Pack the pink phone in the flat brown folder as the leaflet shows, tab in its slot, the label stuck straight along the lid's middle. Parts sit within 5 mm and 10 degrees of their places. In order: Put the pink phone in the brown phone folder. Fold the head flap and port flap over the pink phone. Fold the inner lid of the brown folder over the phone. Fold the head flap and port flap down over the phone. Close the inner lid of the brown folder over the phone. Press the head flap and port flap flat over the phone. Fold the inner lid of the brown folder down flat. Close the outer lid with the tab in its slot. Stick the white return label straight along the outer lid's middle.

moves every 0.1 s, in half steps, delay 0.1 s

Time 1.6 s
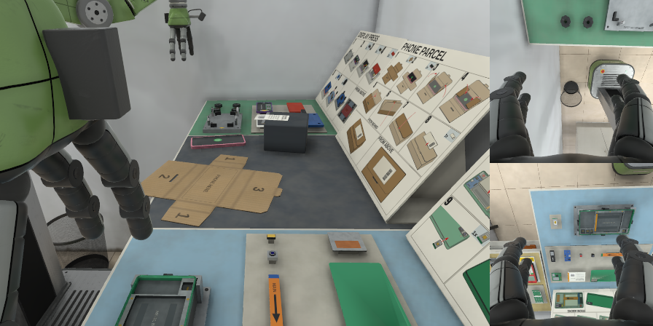C525 R475534281500600500503500600126t518426647i518574647m482574647r482426647e421482335 L444534554500600500497500400126t518574647i518426647m482426647r482574647e389499507

R496498502 L498500501
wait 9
Rt500498499i500503499m500503499r500497499
Rt500490495i500510495m500510495r500490495
Rt500481488i500520489m500520489r500480489
Rt500476483i500524484m500524484r500476484
Rt500481485i500520486m500520486r500480486
Rt500490491
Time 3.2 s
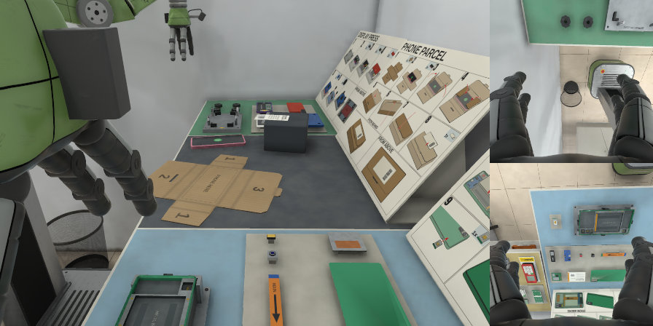C525 R475534281500600500503500600126t518402631i518597633m482597633r482403633e421482335 L444534554500600500497500400126t518574647i518426647m482426647r482574647e389499507

hold
Rt500500499
hold
B503497500
B510489500
B520478499
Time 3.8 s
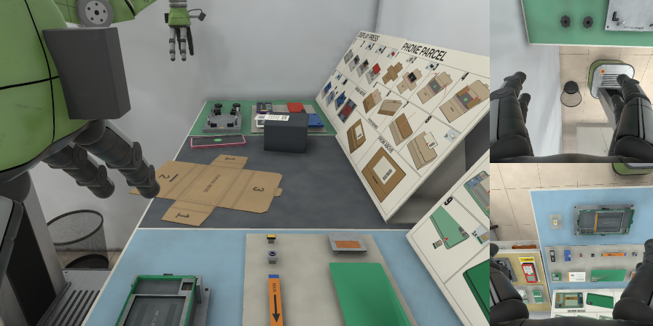C525 R475534281500600500503500600126t518399627i518602629m482602629r482398629e421482335 L444534554500600500497500400126t518574647i518426647m482426647r482574647e390499507

R504504495 B529468499
B537460499
B542454499
B544451499
B542453499
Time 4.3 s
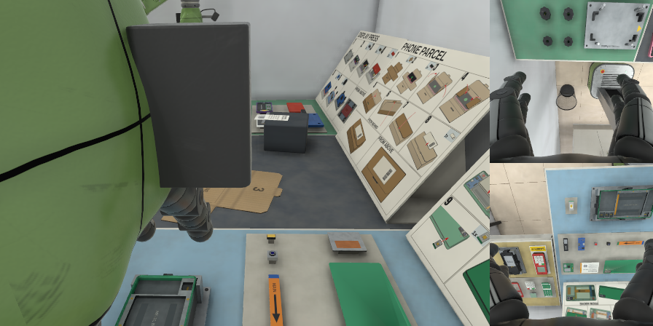C525 R492534261500600500503500600126t518399627i518602629m482602629r482398629e440482312 L462534533500600500497500400126t518574647i518426647m482426647r482574647e409499484

B538458499
B532465499
B523474499
B514485500
hold
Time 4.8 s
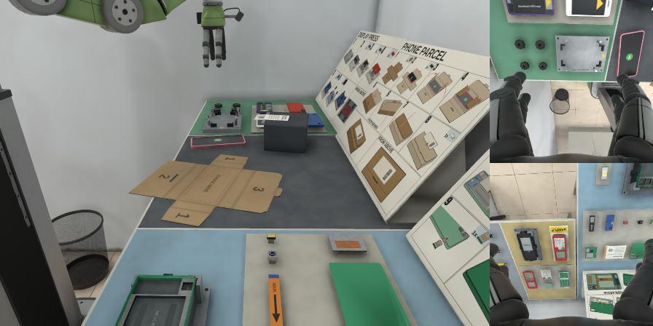C525 R507535242500600501504499600126t518399627i518602629m482602629r482398629e452482297 L477534515500600500496500400126t518574647i518426647m482426647r482574647e422499469

hold
hold
hold
hold
hold
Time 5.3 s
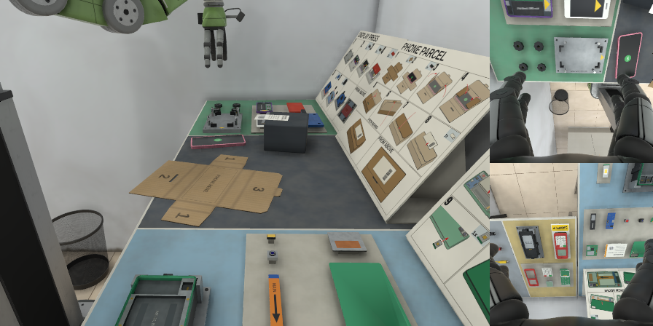C525 R507533242500600500504500600126t518399627i518602629m482602629r482398629e454482296 L477534515500600500496500400126t518574647i518426647m482426647r482574647e423499468

hold
hold
hold
hold
R492504548500502500500t500502502i500498501m500498501r500502501 L497508486499530498500t500498500i500502500m500502500r500498500
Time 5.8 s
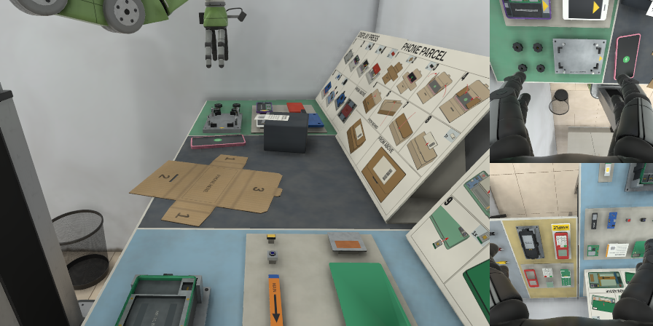C525 R508534241500600500504500600126t518399627i518602629m482602629r482398629e454482295 L478534514500600500496500400126t518574647i518426647m482426647r482574647e423499467

R489514593500504500500t500505504i500494503m500494503r500506503 L501518468499560498500t500492500i500508500m500508500r500492500
R486522617500506500500t500505504i500495503m500495503r500505503 L500524459497576499500t500488500i500512500m500512500r500488500
R488518616500506500500t500505503i500494503m500494503r500506503 L501522461497576499500t500489500i500511500m500511500r500489500
R489518609501506502500t500502502i500497502m500497502r500503502 L499520464497570499500t500492500i500511500m500511500r500489500
R488516600t500507505i500490507m500490507r500510507 L500520466497564499500t500494500i500511500m500511500r500489500
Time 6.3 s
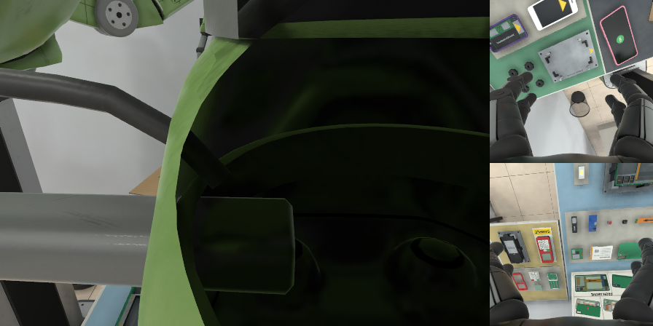C525 R506538264501600499508501600126t518405631i518595633m482595633r482405633e449504312 L478539506500600499446499416106t518561647i518439647m482439647r482561647e419501462

R487514598503504501500t500499499i500498501m500498501r500502501 L500520466497564499500t500495500i500510500m500510500r500490500
R485516606503506501500t500504502i500491505m500491505r500509505 L501520463497570499500t500495500i500504500m500504500r500496500
R486518612503506501500t500498499i500504497m500504497r500496497 L500522462497574499500t500494500i500503500m500503500r500497500
R487520614501506502500 L499522460496574502500t500497501i500512500m500512500r500488500
R488520616501506502500 L500522459496574502500t500502500i500502500m500502500r500499500
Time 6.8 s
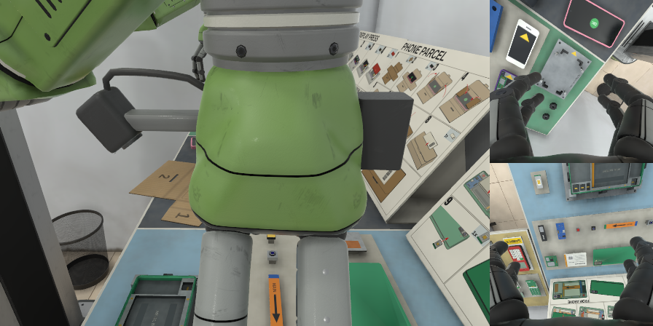C525 R504542288501600499512501599126t518408634i518588637m482588637r482412637e442508325 L479543497500600497410498457089t518554647i518448647m482448647r482552647e416502459

R488520616503506501500 L501522461498574501500t500498500i500499500m500499500r500501500
R488520616503506501500 L500524459498576501500
R489520613503506501500 L500522459498576501500e491508487
R487520614501506502500 L499524457498576501500e491512487
R487520614500506500500 L499526457498576501500e489508488
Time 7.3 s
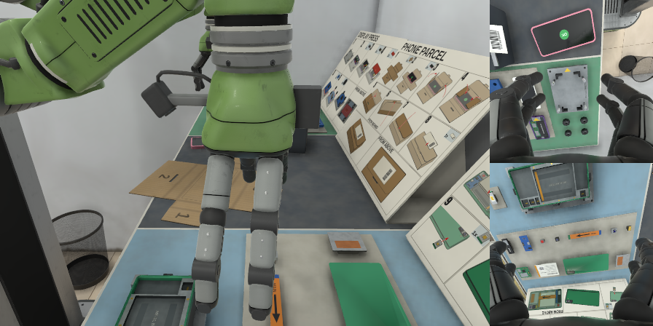C525 R501548319500600499518501598126t518406633i518594634m482594634r482406634e431514342 L479550485496600498404496529084t518550647i518450647m482450647r482550647e413503454

R487518614502506499500 L500528454498574501500
R487518614 L500530454499574498500
R488520611503504501500e490508519 L499534453498574496500e480520488
R487524610503506501500 L498538451498576496500
R487526610502506499500 L499544448499576494500
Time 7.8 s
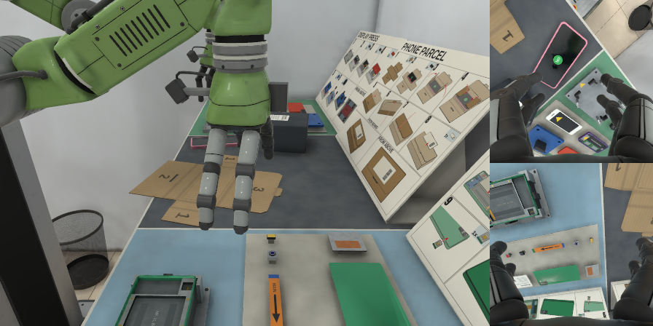C525 R498553348500600499522501597126t518406633i518594634m482594634r482406634e426518351 L479558474495600500443497582084t518550647i518450647m482450647r482550647e408506451

R487532610502504499500 L501550447497576490500
R488536607502504499500 L499542457496558493500
R496502502500500500500 L497500499500502500500
R497502504500500500500 L496502497500502500500
hold
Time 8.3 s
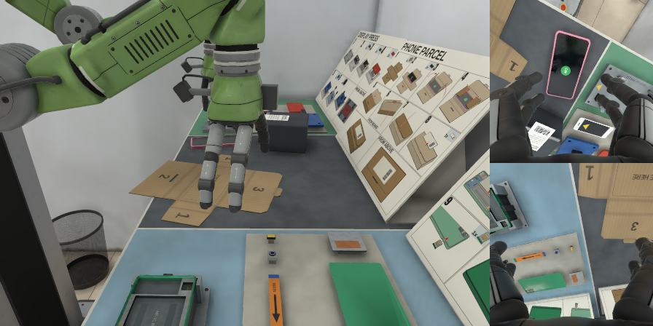C525 R497555358500600499524501597126t518406633i518594634m482594634r482406634e425520353 L480562469497600501464498593084t518550647i518450647m482450647r482550647e407507451

hold
R497498499
R497504511 L496502497500502500500
R492522541500502500500e494506510 L496506493500506500500
R491538567500506500500e491506516 L496510489500510500500e497510499
R498498501500500500500e500500500 L498500501500500500500
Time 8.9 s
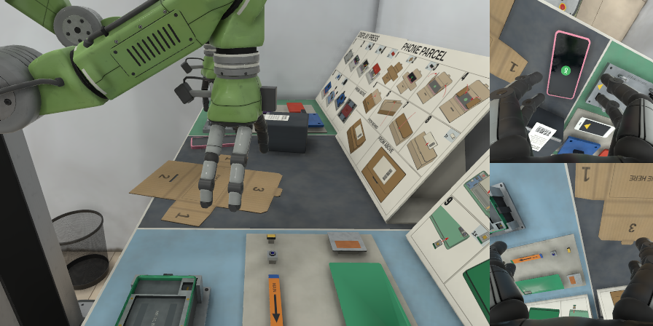C525 R497557362500600499525501597126t518406633i518594634m482594634r482406634e425520354 L480562469498600501466498594084t518550647i518450647m482450647r482550647e407508451

L498498501
R498498496
hold
R499498498
hold
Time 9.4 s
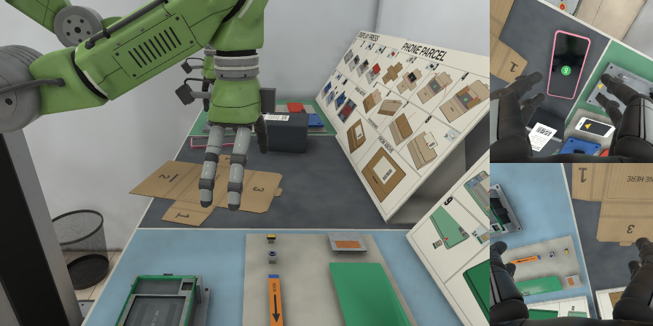C525 R497557362500600499525501597126t518406633i518594634m482594634r482406634e425520354 L480562469497600501466498594084t518550647i518450647m482450647r482550647e407508451

Le502508499
hold
hold
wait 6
R499498498 L499498498
R504498498 L504498498 B497500500
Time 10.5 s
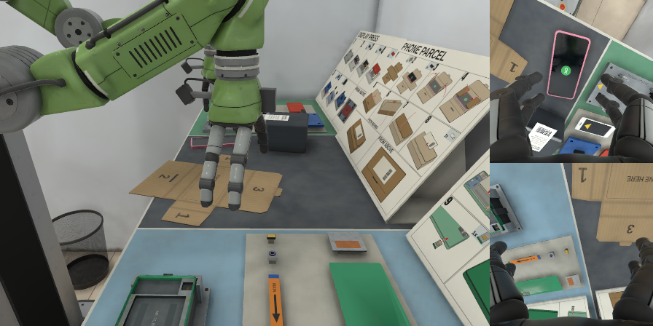C525 R497557362500600499525501597126t518406633i518594634m482594634r482406634e425521354 L480562469497600501466498594084t518550647i518450647m482450647r482550647e407509451

R510498497 L511500496 B494501500
R516498496 L516500496 B491502500
R519498497 L518498495 B488502500
R523498497 L523498497 B486502500
R524498494 L525498496 B485502500
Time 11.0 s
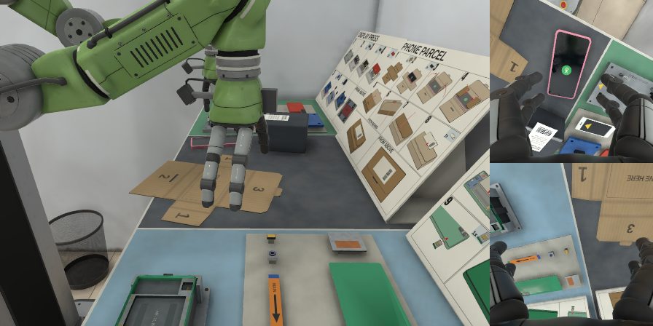C525 R497557362500600499525501597126t518406633i518594634m482594634r482406634e425520355 L480563469497600501466498594084t518550647i518450647m482450647r482550647e406509452

R527498492 L526498493 B485503500
R526500493 L526498493 B486503500
R524498494 L524498494 B487502500
R520498496 L520500496 B489502500
R514498497 L516500496 B491501500
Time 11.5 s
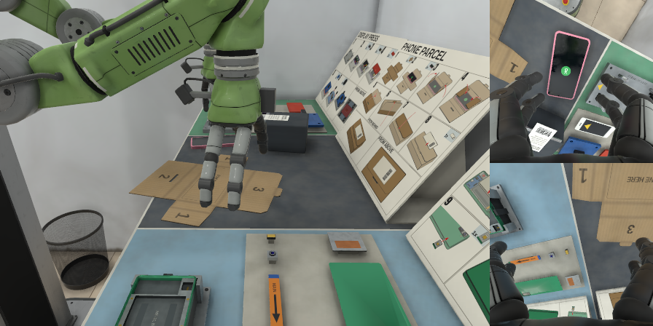C525 R497557362500600499525501597126t518406633i518594634m482594634r482406634e424518356 L479563469497600501466498594084t518550647i518450647m482450647r482550647e406509455

R508498498 L510498497 B495501500
hold
R501500497
hold
hold
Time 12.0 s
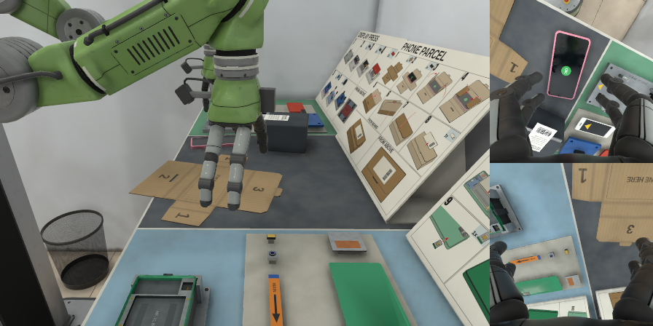C525 R497557362500600499525501597126t518406633i518594634m482594634r482406634e424518357 L480563469497600501466498594084t518550647i518450647m482450647r482550647e406509455

hold
hold
hold
Re503498501 Le505522502
hold
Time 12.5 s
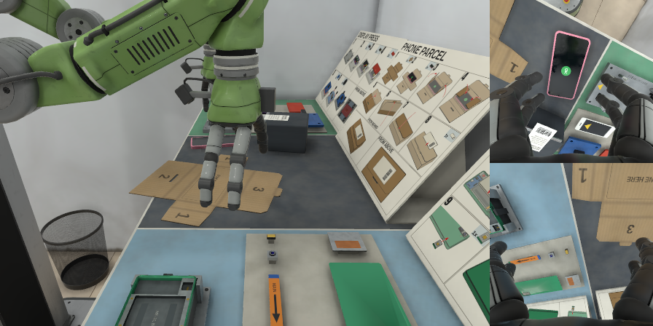C525 R497557362500600499525501597126t518406633i518594634m482594634r482406634e424518357 L480563469497600501466498594084t518550647i518450647m482450647r482550647e406510455

hold
hold
hold
hold
hold
hold
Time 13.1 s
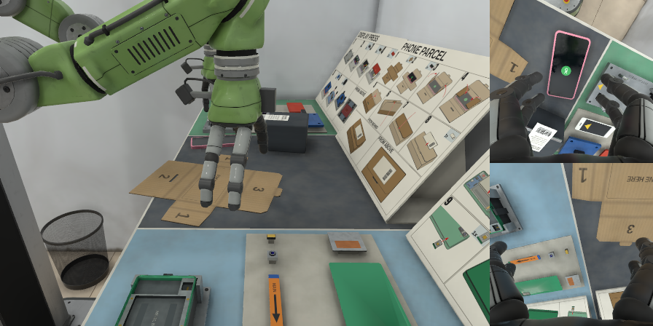C525 R497557362500600499525501597126t518406633i518594634m482594634r482406634e424518357 L480563469497600501466498594084t518550647i518450647m482450647r482550647e406511455

R497516529500502500500 L500504496500504500500
R493532558500504500500 L500508491499510498500
R490542574502506499500 L499510489499512498500
R490540574502506499500 L497508490499512498500
R490538574502504499500 L496508489499512498500
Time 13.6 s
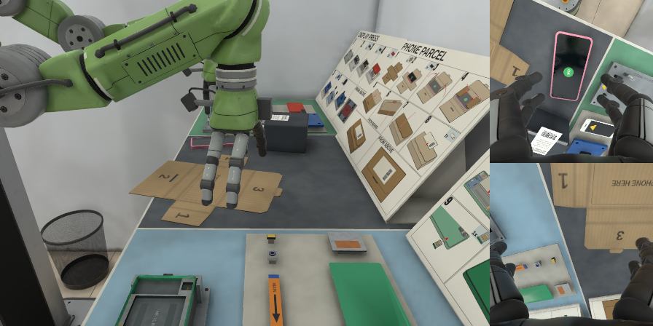C525 R496565375500600499528501596126t518406633i518594634m482594634r482406634e423521361 L480564467498600501472499596084t518550647i518450647m482450647r482550647e405512455

R492534573 L498510488499512498500
R491528571502502499500 L499510489499512498500
R492522573 L499508489499512498500
R490520574 L499508489499512498500
R492518568 L499508489499512498500
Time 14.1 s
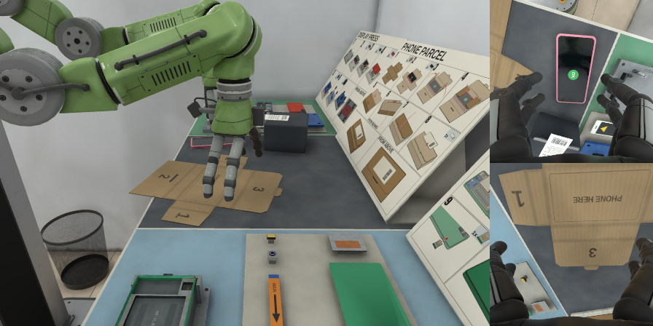C525 R495572394500600499530501595126t518406633i518594634m482594634r482406634e423522368 L480567465499600500483500599084t518550647i518450647m482450647r482550647e404513454

R493510542 L498506492
hold
R497498499
hold
hold
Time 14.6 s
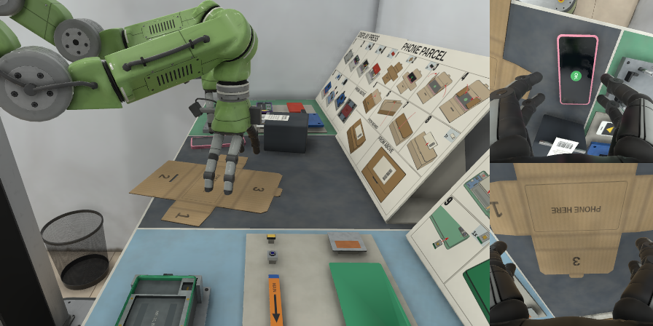C525 R494574399500600500530500596126t518406633i518594634m482594634r482406634e423522370 L480568464500600500486500599084t518550647i518450647m482450647r482550647e404514454

hold
L497498499
R497498499
L497496499
hold
L497498499
hold
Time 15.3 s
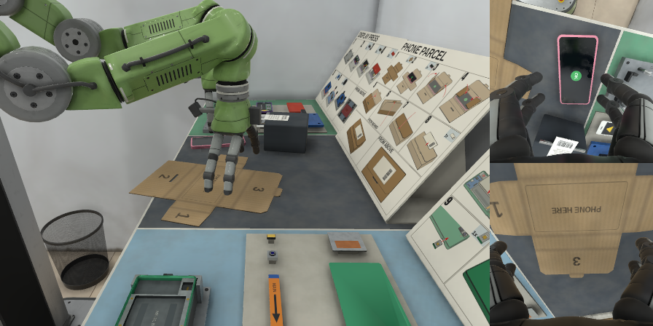C525 R494573399500600500530500596126t518406633i518594634m482594634r482406634e423522369 L480568464500600500486500599084t518550647i518450647m482450647r482550647e404514454

R503514501 L497518504t500498500i500502500m500502500r500498500
R513542507 L495548512t500494500i500509500m500509500r500491500
R516556509 L496566514t500498500i500502500m500502500r500498500
R511548508 L499560510t500501500i500499500m500499500r500501500
R504530503502500499500t500502501 L497542504t500498500i500502498m500502498r500498498
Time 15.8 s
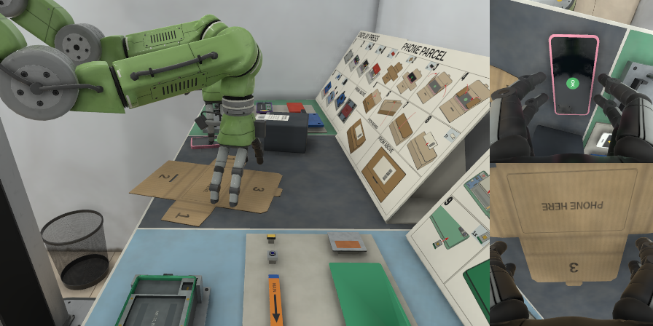C525 R497583401500600500530501596126t518406633i518594634m482594634r482406634e426522371 L480579466499600500486500599077t518547647i518454647m482454647r482546647e403518454

Rt500507504i500490506m500490506r500510506 L496520500i500504497m500504497r500496497
Rt500502502i500498501m500498501r500502501 L496504497t500496499i500505497m500505497r500495497
R496496497t500503502i500494504m500494504r500506504 L496504497t500496497i500501500
R496498497t500510506i500482508m500482508r500518508 L496504497500498500500t500495497m500501500r500499500
Rt500517508i500473511m500473511r500527511 L496504497t500491500i500515499m500514499r500485499
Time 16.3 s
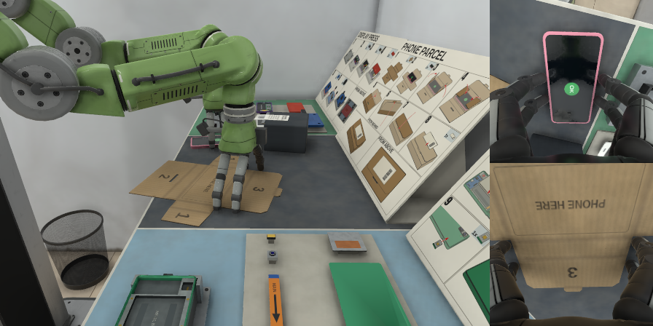C525 R497584401500600500530500596126t518412637i518587638m482587638r482412638e425522370 L479581466500600500486500599071t518544645i518457644m482457644r482544644e403519454

Rt500511506i500482508m500482508r500519508 L497506499t500491501i500518498m500518498r500481498
Rt500502502i500496502m500496502r500505503 Lt500497502i500510499m500510499r500489499
Rt500505504i500496504m500496504r500506505 Lt500496501i500510499m500510499r500489499
Rt500494497i500506498m500506498r500496499 Lt500495501i500512499m500512499r500488499
Rt500493496i500508496m500508496r500493496 L497508499t500494500i500513499m500513499r500486499
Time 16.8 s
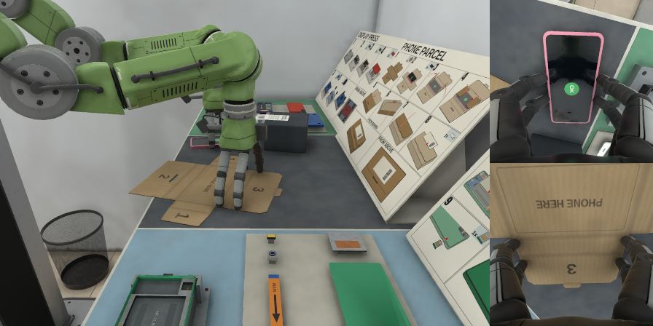C525 R497582401501600500530499595126t518420643i518578644m482577644r482421643e426522371 L479581466500600501485499599068t518543646i518459644m482458644r482543644e403518454

Rt500492495i500509494m500509494r500492495 Lt500493499i500514498m500514498r500485498
Rm500507496 Lm500514498r500484498
R498508501501494502500i500505497m500505497r500495497 L497496499t500492500
R501506502501486502500t500498499i500505498m500505498r500495498 L497474499500502500500r500485498
R504502503500478500500m500504498r500497498 L500448487499508498500t500493500i500512498
